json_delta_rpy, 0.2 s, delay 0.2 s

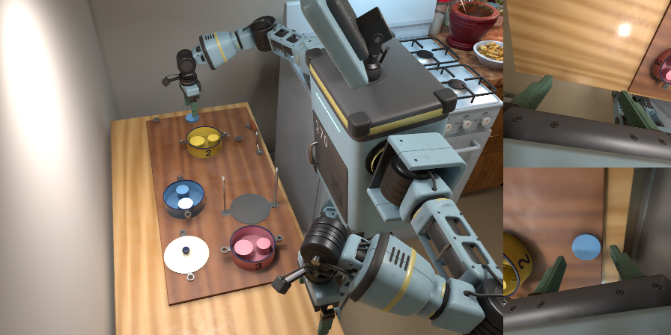R 411 -604 64, 0 1 -100, 19 -98 -1, 74. L 277 420 266, -1 0 -100, 0 -100 0, 110. Base. Camera 514 839 1097, -17 -70 -69, -97 23 0

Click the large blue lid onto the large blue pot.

{"right": {"position": {"x": 0.0, "y": 0.6, "z": -16.3}, "rotation": {"roll": -0.1, "pitch": -0.5, "yaw": 0.0}}}
